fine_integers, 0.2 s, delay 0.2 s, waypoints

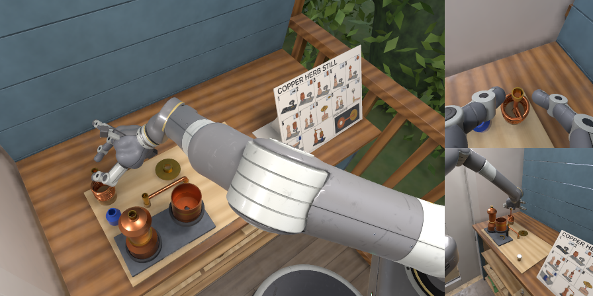R 850 -6 192, 67 36 -65, 49 -87 3, 36, tips 0 -30 176, 30 123 158, 0 28 178, -30 124 157. Base. Camera 424 313 940, 16 -56 -81, -92 -38 7
85020,-574,19216,-25980,-7037,-12169,3553,0,-3050,17573,3034,12330,15832,0,2833,17788,-3034,12432,15699,0,0,0

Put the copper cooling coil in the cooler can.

85880,-70,17072,-26094,-6785,-12332,3633,0,-3117,17574,3034,12518,15632,0,2883,17772,-3034,12440,15689,42,0,4
